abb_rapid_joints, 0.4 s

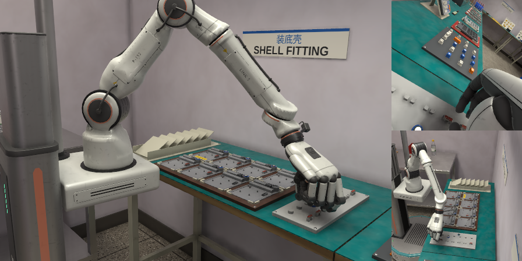R joints 41 31 108 -73 35 94, 470 -474 22, 0 -1 -100, 2 -100 1, 10, tips 25 44 154, 25 89 156, 9 62 105, -14 57 94, -30 56 84. Torso joints 484. Base. Camera -341 -998 456, 58 78 -23, 81 -59 2
MoveAbsJ [41.3,30.7,108.2,-73.5,34.7,93.7], vmax, fine, tool0;
g_MoveTo 9.7;
Set_thumb [24.6,44.5,154.5];
Set_index [25.0,89.1,156.3];
Set_middle [9.0,61.9,105.1];
Set_ring [-13.8,57.3,93.9];
Set_little [-29.9,55.6,84.4];
Set_torso [484.1];
Set_base [0.0,0.0,0.0];

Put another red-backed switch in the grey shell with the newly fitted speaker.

MoveAbsJ [40.8,33.5,105.8,-72.8,35.2,93.6], vmax, fine, tool0;
g_MoveTo 0.5;
Set_thumb [24.6,50.9,154.5];
Set_index [26.1,80.9,156.6];
Set_middle [8.9,62.2,105.2];
Set_ring [-13.8,57.3,94.2];
Set_little [-30.1,55.7,84.0];
Set_base [-0.1,0.0,0.0];
